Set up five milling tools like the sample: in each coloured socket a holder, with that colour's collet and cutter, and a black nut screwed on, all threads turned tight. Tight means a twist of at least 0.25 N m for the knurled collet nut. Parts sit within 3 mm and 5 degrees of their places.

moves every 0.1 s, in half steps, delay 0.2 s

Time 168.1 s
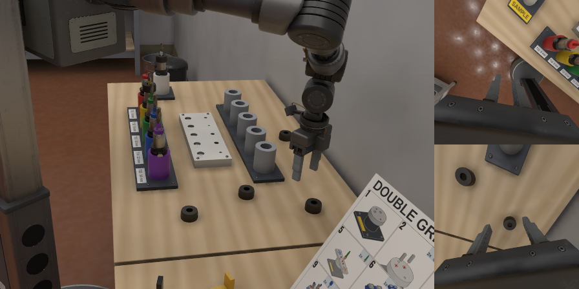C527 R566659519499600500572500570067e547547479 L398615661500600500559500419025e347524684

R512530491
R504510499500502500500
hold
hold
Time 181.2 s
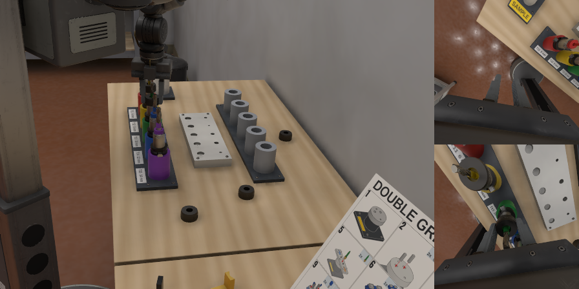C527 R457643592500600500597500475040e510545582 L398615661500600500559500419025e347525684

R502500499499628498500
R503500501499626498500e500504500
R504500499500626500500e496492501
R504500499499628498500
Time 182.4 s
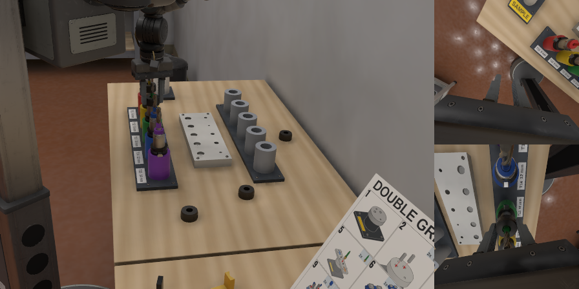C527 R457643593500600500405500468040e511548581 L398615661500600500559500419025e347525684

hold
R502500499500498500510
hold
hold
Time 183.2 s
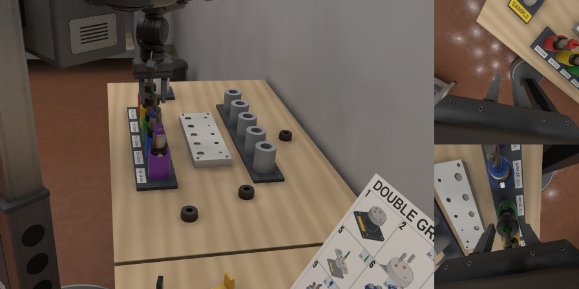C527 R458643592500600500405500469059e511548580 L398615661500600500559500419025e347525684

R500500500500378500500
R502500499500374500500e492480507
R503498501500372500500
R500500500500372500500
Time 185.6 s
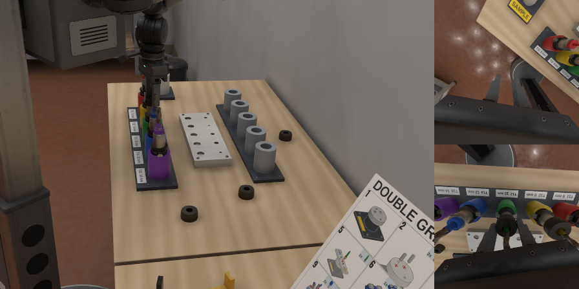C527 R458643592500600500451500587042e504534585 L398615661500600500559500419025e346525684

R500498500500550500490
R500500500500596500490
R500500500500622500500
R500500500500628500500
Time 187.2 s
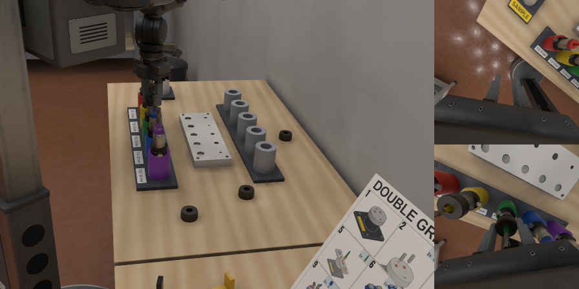C527 R457643592500600499559500420041e510546581 L398615661500600500559500419025e347525684

R504500499502628499500e496494501
R504500499499628498500e496484506
R502500499499628498500
R502500499500628500500
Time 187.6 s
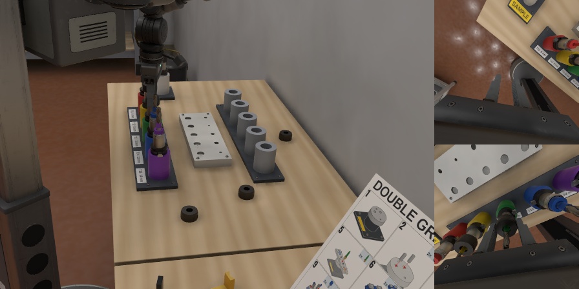C527 R457643592500600500475500403041e510547581 L398615661500600500559500419025e347525684

R504500499500626500500e506510493
R504500499500618500500e501484502
R502500499500578500500
hold
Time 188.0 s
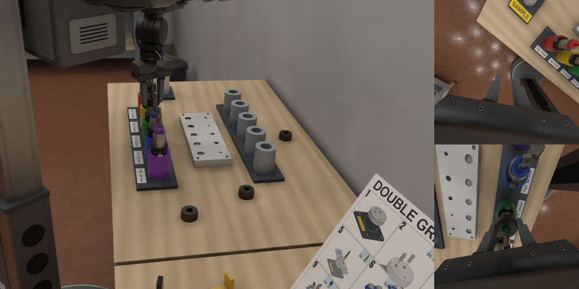C527 R457643593499600499409499458041e511547581 L398615661500600500559500419025e347525684

hold
R502500499500500500500
hold
R501500497502500499510
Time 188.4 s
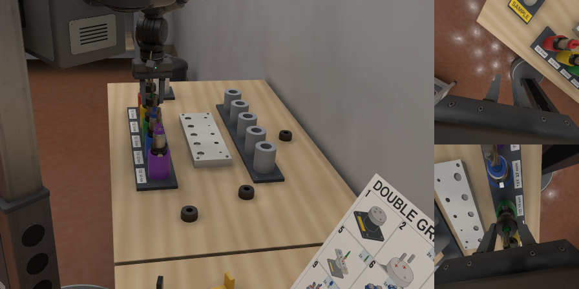C527 R457643593499600499404499471041e511547581 L398615661500600500559500419025e347525684

R502500499502500499509
R502500499
hold
R499500498500474500509
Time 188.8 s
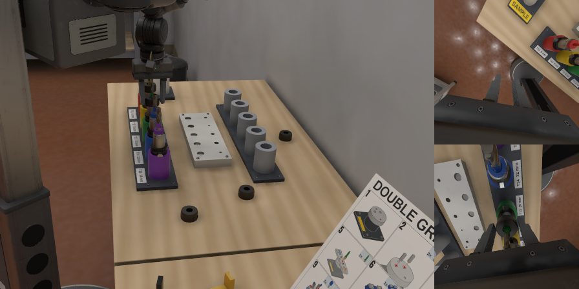C527 R458643593500600500404500471050e511547581 L398615661500600500559500419025e347525684

R499498498500426500500
R500498500500388500500e489482506
R500500500500374500500
R500500500500372500500
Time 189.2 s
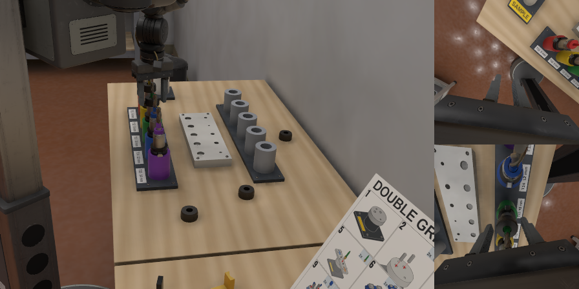C527 R458643592500600500426500433059e510545581 L398615661500600500559500419025e347525684

R499502498500372500500e490482508
R500498500500374500500
R502500499500372500500
R500498500500372500500e490480508
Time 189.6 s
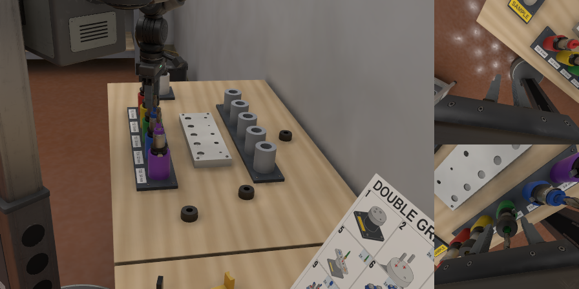C527 R458643592500600500506500400059e508541583 L398615661500600500559500419025e347525684

R500500500500372500500
R500500500500372500500
R500500500500372500500e491482505
R500498500500372500500
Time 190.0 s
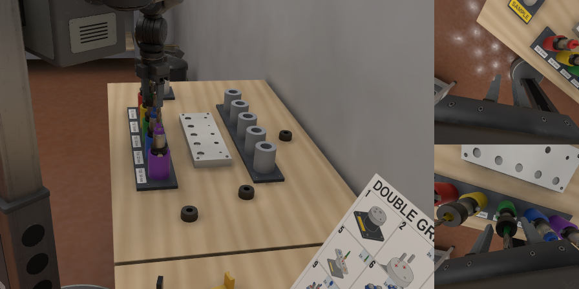C527 R458643592500600500582499442059e506538584 L398615661500600500559500419025e347525684

R500498500500372500500e500496500
R500500500500372500500
R502500499501374502500
R500500500501374502500
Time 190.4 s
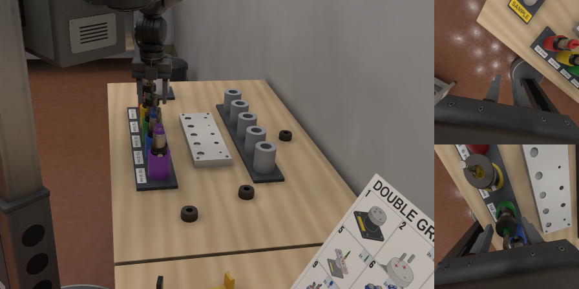C527 R458643592501600500596499528059e505536585 L398615661500600500559500419025e347525684

R499500498500372500500e504500499
R497500499500372500500e502508499
R500500500500374500500
R502500499500372500500
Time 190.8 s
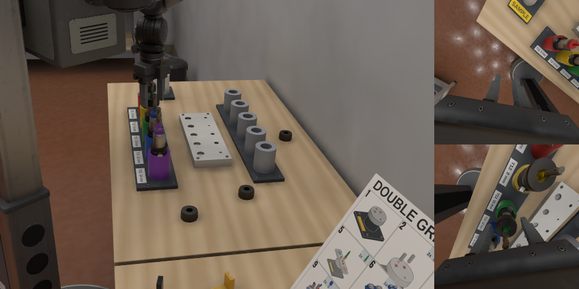C527 R457643592500600500538500592059e505536585 L398615661500600500559500419025e347525684

R500498500500372500500e502506499
R500500500500400500460
R500502500500448500460
R502502499500484500460
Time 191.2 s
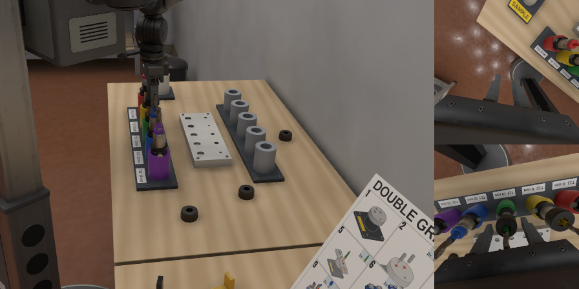C527 R457643593500600500457500590055e506536585 L398615661500600500559500419025e347524684

R500498500500498500460
hold
hold
hold
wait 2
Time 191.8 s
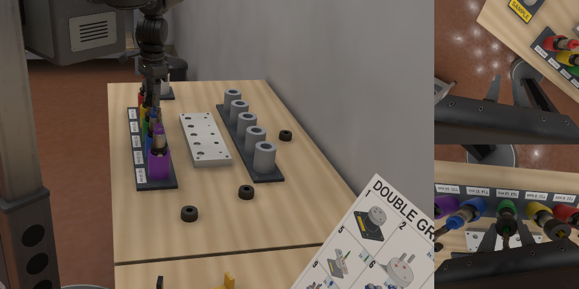C527 R458643592500600500450500587041e506536585 L398615661500600500559500419025e347524684

hold
hold
R499496498
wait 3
R500496500500550500500
R500496500500600500500
R500498500500626500500
R500498500500628500500
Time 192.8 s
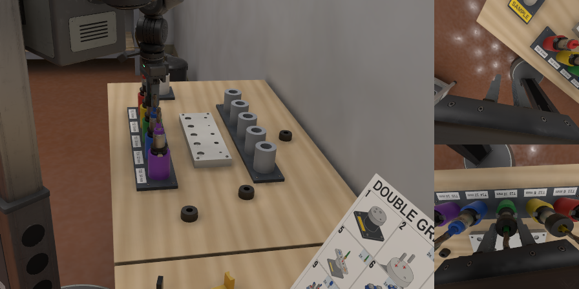C527 R458643592500600500481500598041e506537584 L398615661500600500559500419025e347524684

R500498500500626500500
R500498500502626499500e505514496
R500498500502628499500
R500498500502628499500
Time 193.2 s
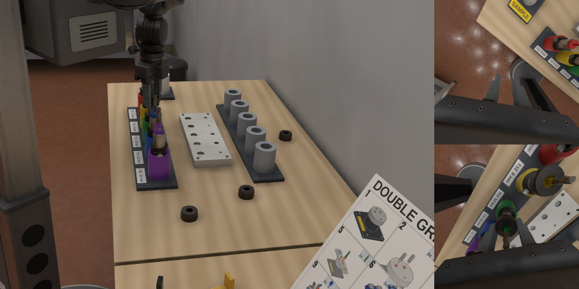C527 R458643592500600500565500576041e508542583 L398615661500600500559500419025e347524684

R501496502500628500500
R503496501500628500500e507510495
R503498501502628499500
R502498499501628497500
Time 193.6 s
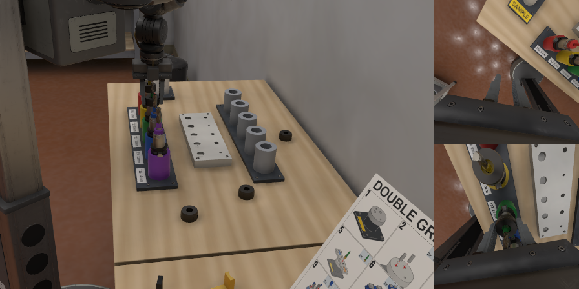C527 R457643592500600500600500497041e510545581 L398615661500600500559500419025e347525684

R502498499499628498500
R502498499500628500500e503508497
R502498499500626500500e495486504
R502498499499628498500
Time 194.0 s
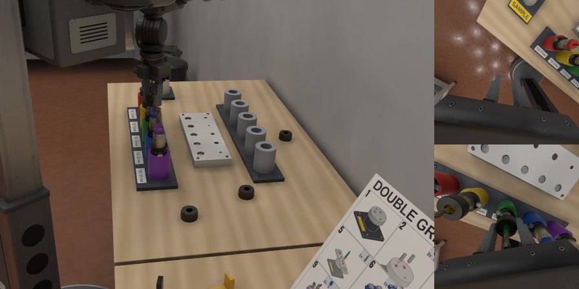C527 R458643592500600500560500420041e511548581 L398615661500600500559500419025e347525684

R502498499499628498500e498502501
R502498499500628500500
R502498499500630500500e498494501
R502498499500628500500e499486503
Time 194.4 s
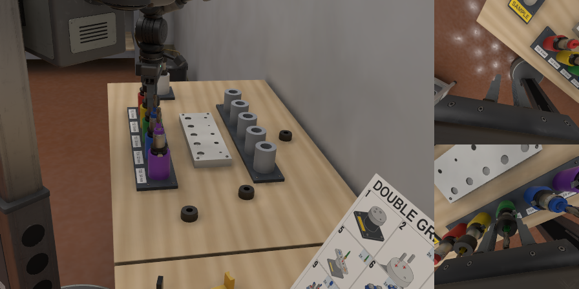C527 R457643592500600499465499407041e511549581 L398615661500600500559500419025e347525684

R503498501500630500500
R501498502500624500500e505508496
R501500502502580499500
R501500502502538499500
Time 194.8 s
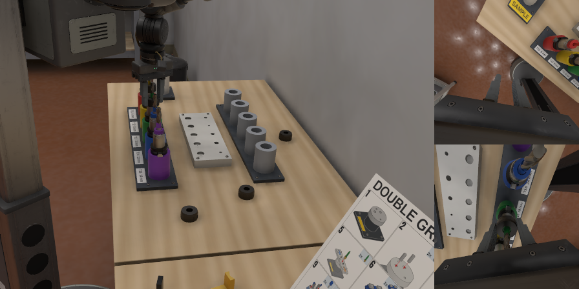C527 R458643592499600499411499455041e511548580 L398615661500600500559500419025e347525684

hold
hold
R502500499500504500512
hold
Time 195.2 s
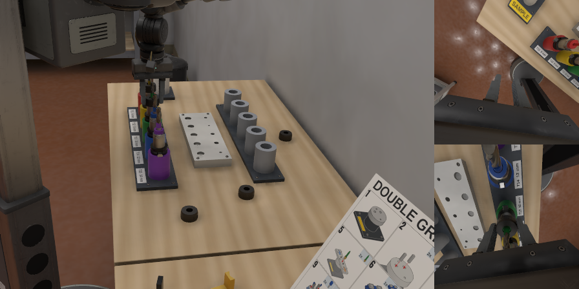C527 R457643592499600500405499470042e511548580 L398615661500600500559500419025e347525684

hold
R500500500
hold
hold
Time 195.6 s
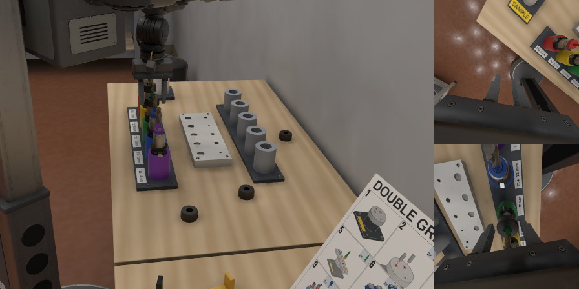C527 R458643592499600500404499471054e512548580 L398615661500600500559500419025e347525684

hold
hold
hold
R499502498
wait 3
R500486500500456500500 L530506499500474500514e539482502
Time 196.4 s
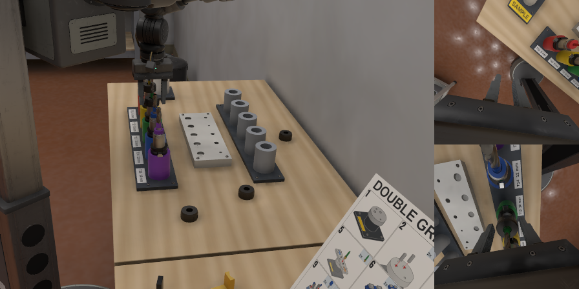C527 R458643592499600500404499471054e511549580 L398615661500600500559500419025e347525684

R501474502500410500504 L564514499500446500528e577480505
R505464502500388500500 L600522505500414500500e608494504
R513466500500388500508 L619530511500394500534e618514500
R527480503500386500500 L630534521500384500500
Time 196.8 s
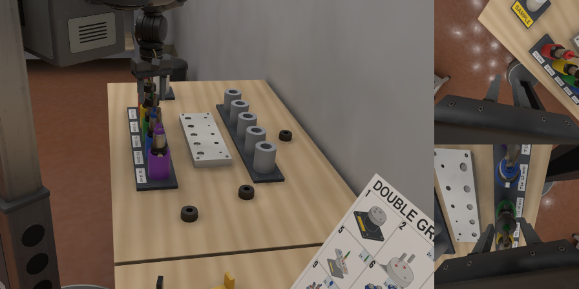C527 R457640592500600500423500436054e511543581 L406617661500600500577500436039e360523685

R543500505500386500505 L628536533502382499500
R557518509500388500500e534492477 L624538545502382499500
R565526508500386500500 L620538557502380499500
R569534508500386500500 L613540568501380497500
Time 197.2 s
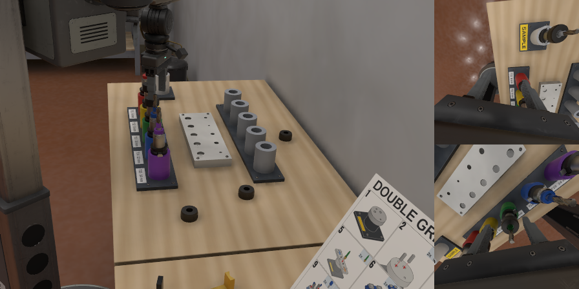C527 R464637593500600500491500400067e515539578 L431624666499600500599501512066e383529683

R567538509500386500500 L600542571501384497500
R567540509502386499500e528502477 L575540564502402499500
R564540510502386499500e522502479 L550532547502426499500e551536476
R556536507500386500500e524522474 L523520528502458499500e527518486
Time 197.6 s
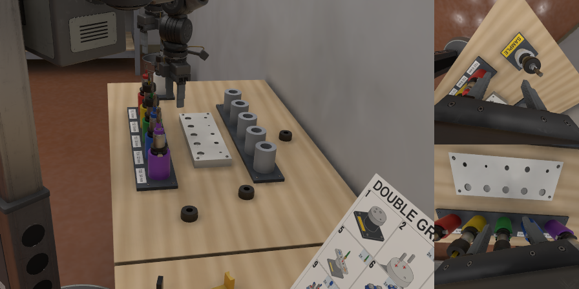C527 R477644595500600499565499424067e522540572 L454632679499600499559501581066e400540677

R545532506500386500500e524528474
R533528503500386500500e519530478 L498500501502498499500
R522522502502392499500e511526485
R509512501502432499500e508520488
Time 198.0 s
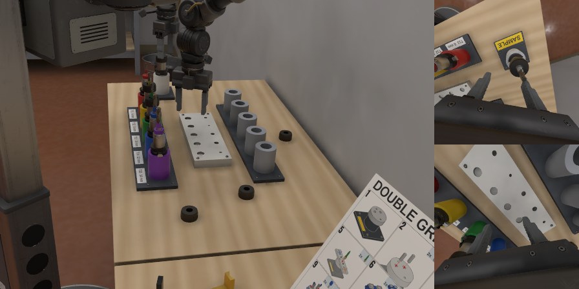C527 R488652597500600500600500494067e526544567 L458636684499600499536501593066e404542675

R503504501500472500500e504510494
hold
R500500500500500500500
hold
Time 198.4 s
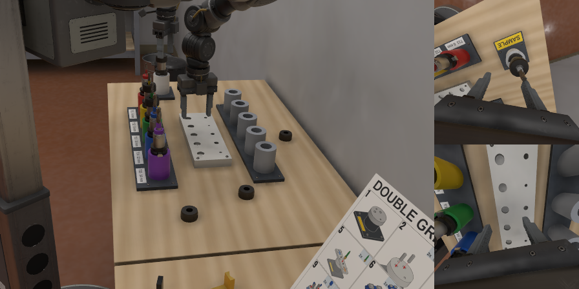C527 R490654597500600500594500535067e527547566 L458636684500600500536500593066e403542675

L500500500 B501500498
B502500490
B505500477
B507500463
R505500496 L506500498 B510500453
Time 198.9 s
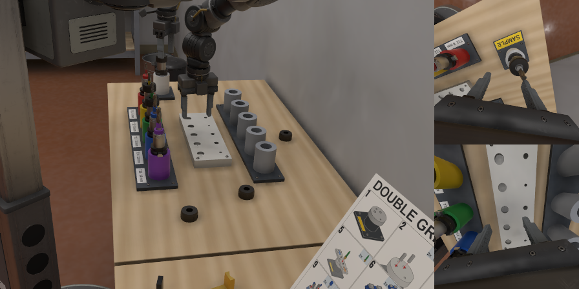C527 R492654596500600500594500533067e529547563 L461636683500600500538500592066e408542676

L507500497 B512499443
B514499435
B515499427
B516499424
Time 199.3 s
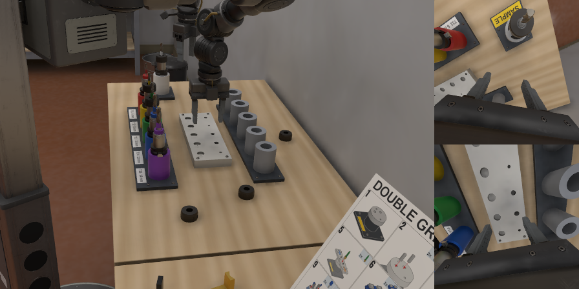C527 R503654584500600500598500519067e535547544 L485636675500600500551500586066e434542675

R499500498 L501498497 B517499420
B517499418
B517499419
B516499422
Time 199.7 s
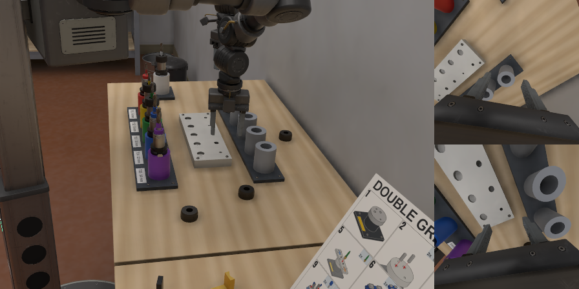C527 R516654564500600500600500497067e539547517 L519636656500600500569500573066e470542667

B515499428
B514499435
L496498501 B512499444
L497500503 B510499453
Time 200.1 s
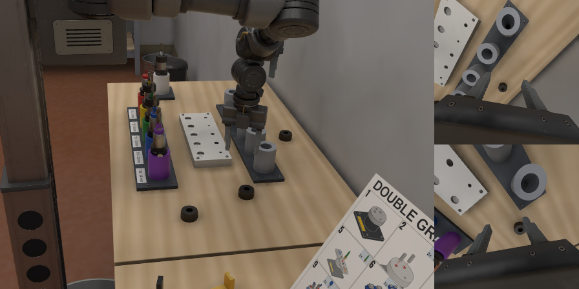C527 R525654541500600500597500475067e537547492 L548636631499600500583500556066e501542653

L497500503 B507499465
R499498503 B505500477
L497498503 B502500490
R498498505 L496498506
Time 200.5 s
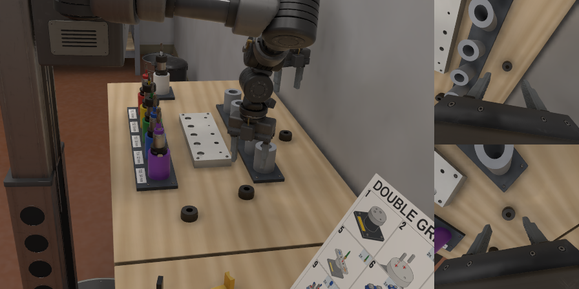C527 R527654527500600500593500463067e534547479 L561636614499600500589500545066e515542644

hold
hold
hold
hold
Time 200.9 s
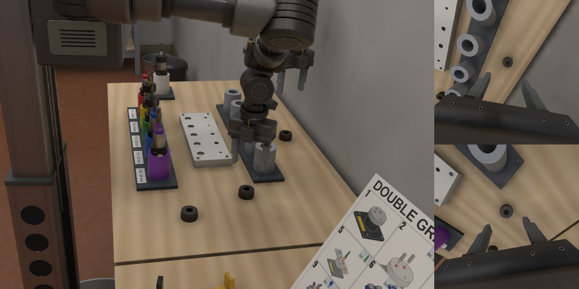C527 R527654527500600500593500462067e534547479 L562636613500600500590500544066e516542644

hold
hold
hold
L500520500
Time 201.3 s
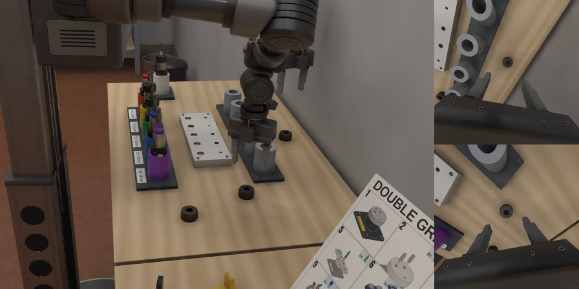C527 R527654527500600500593500462067e534547479 L562636613500600500590500544066e516542644

L502544499
L503574501
L504590500
L503600501
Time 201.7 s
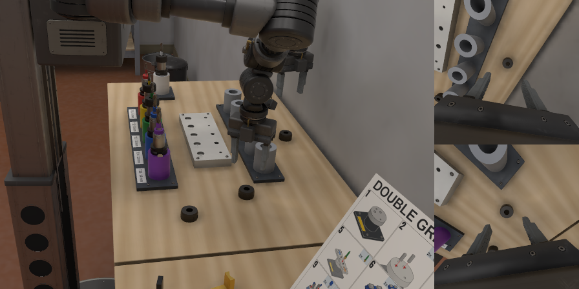C527 R527654527500600500593500462067e534547479 L562642613499600500590500544066e516547642

L503594501
L503578501
L503554501
L500528500
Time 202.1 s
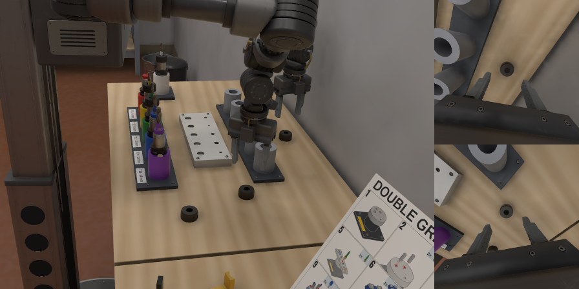C527 R527654527500600500593500462067e534547479 L563661613499600500590501544066e516561635

hold
hold
L500498500
hold
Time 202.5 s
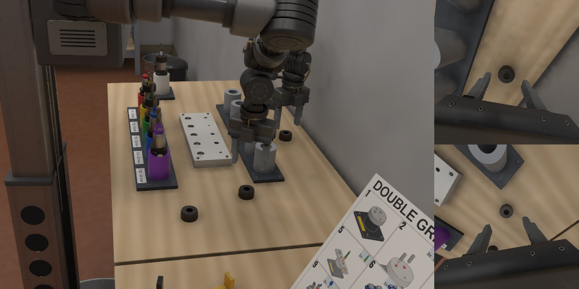C527 R527654527500600500593500462067e534547479 L563667614499600500590500544066e516564633

hold
R500518500 L500508500
R499538503 L502518499
R499560503 L501530497
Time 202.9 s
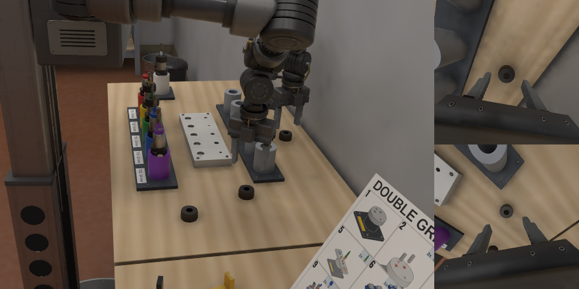C527 R527655527500600500593500462067e534548479 L563667614500600500590500544066e516564633

R499570503 L501534497
R500572500 L500532500
R500568500e485568499 L500528500
R500552500e486554492 L500520500
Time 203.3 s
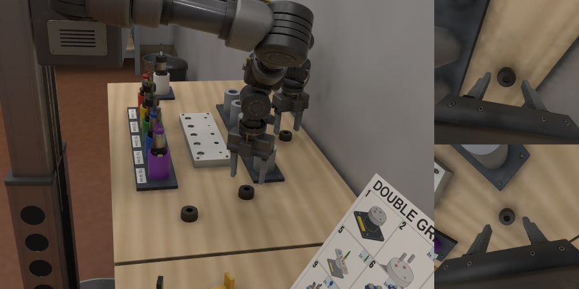C527 R527668528500600500593500462067e532558482 L563673613499600500590501544066e515569629

R499534498500500500460e490536495 L500512500500500500460
R500516500500500500460e496514500 L499506498500500500460
R498506501500500500460 L498504501500500500460
R498500501500500500460 L500502500500500500460
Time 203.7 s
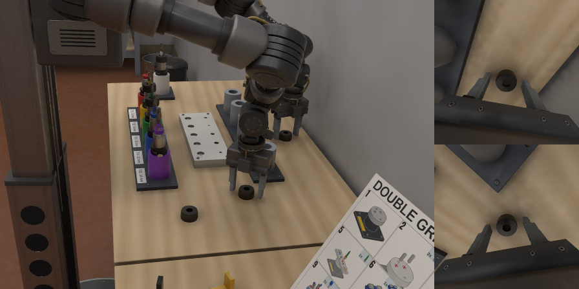C527 R527676527500600500593500462053e530567481 L563676613499600500590501544057e515571626

R500500500500500500460 L501500502500500500460
R500500500 L500500500500500500490
L500500500500500500490
L500500500500500500490
hold
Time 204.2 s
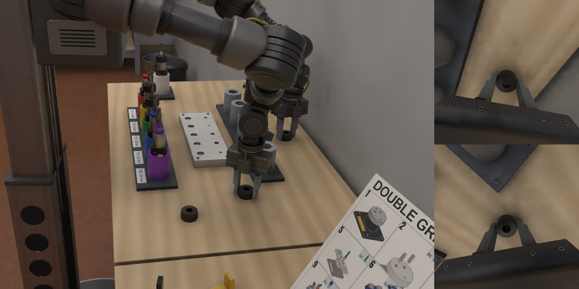C527 R527676527500600500593500462041e530567481 L563676613499600500590501544041e514572626

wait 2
R489474511502474499500 L488474502500494500500
R477446524502444499500 L474444505500486500500e500448575
R462412540499414498500 L452412514499476498500e489428613
R450394549498394501500 L427400521500468500500e477430620
R447382552498382501500 L409396526498460501500e464436620
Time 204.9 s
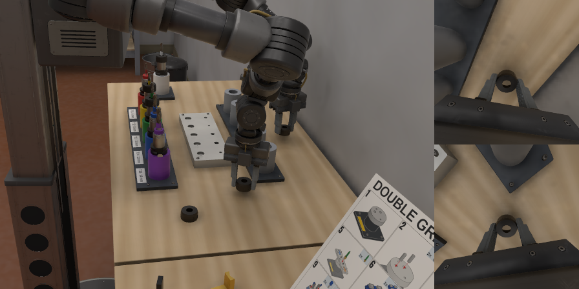C527 R523667531501600501600499495041e532558485 L559667614500600500585500552041e514563639

R446382550500380500500 L402402524499456503500
R447382548500380500500 L400406523499454503500
R447384548499380503500 L402408522501454502500e454440582
R446386550498378501500 L397410526501454502500e458418569
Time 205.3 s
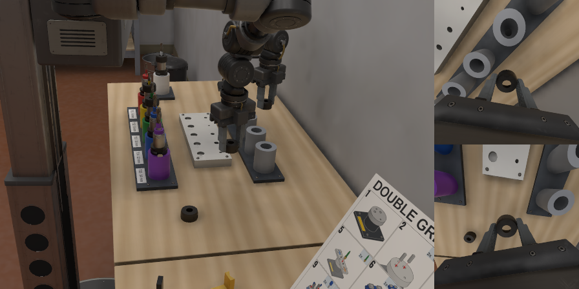C527 R513643542501600501570499571041e533536497 L540647619500600500566500575041e506552662

R447390552500382500500 L393414528501454502500e457412561
R454412543500400500500 L388420527499456503500e450418555
R467438532498426501500 L392426526499462503500e447432552
R482470515499458503500 L410448521499472503500e453460539
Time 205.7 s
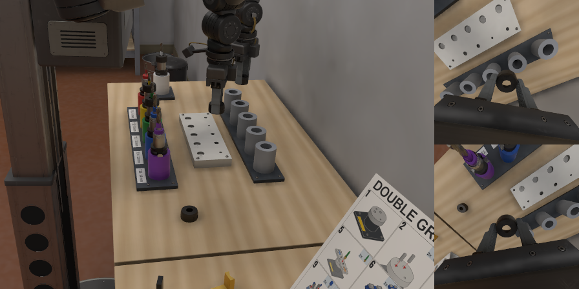C527 R503622552500600501497499600041e527516509 L519629625501600500540500592041e496536675

L435466516501480502500e464478531
R502500499 L464486507501488502500e482490515
hold
hold
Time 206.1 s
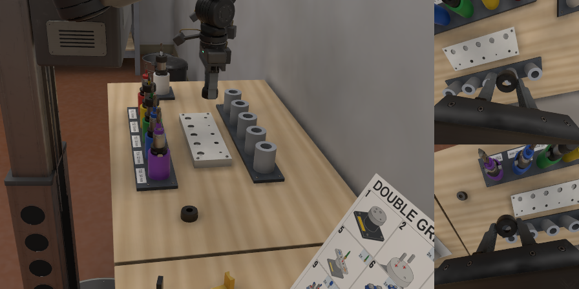C527 R500618554499600500479500598041e526512511 L505622629500600500525500597041e489530682

hold
hold
B496500504
B484500517
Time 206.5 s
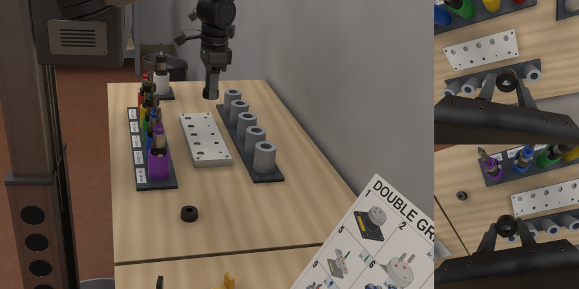C527 R500618554499600500479500598041e526512511 L505622629500600500525500597041e489530682

B469499535
R488496502 L488496502 B455498551
B446497561
L477496502 B444497561
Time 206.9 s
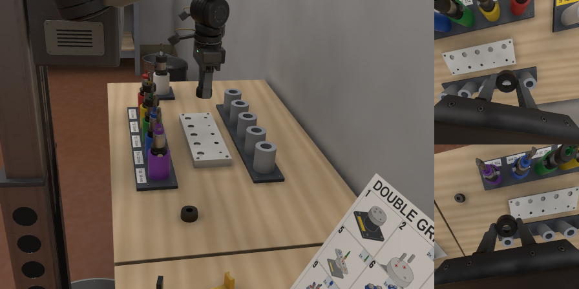C527 R491619560498600500471499596041e517512519 L488622634499600500516500599041e466530686

R489496498501500497500 L487494499 B449497556
B461498542
R519504493 L519502495 B476499525
hold
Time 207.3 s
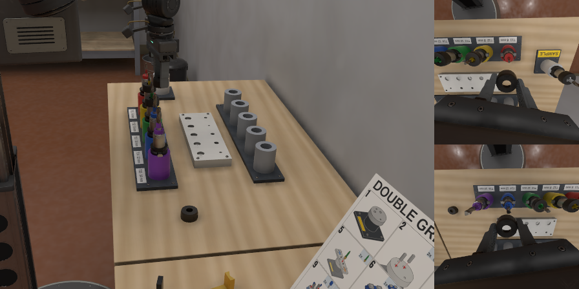C527 R462617568501600500456500590041e499512533 L447621641501600500500500600041e421530689

R517504500 L519504499
hold
hold
hold
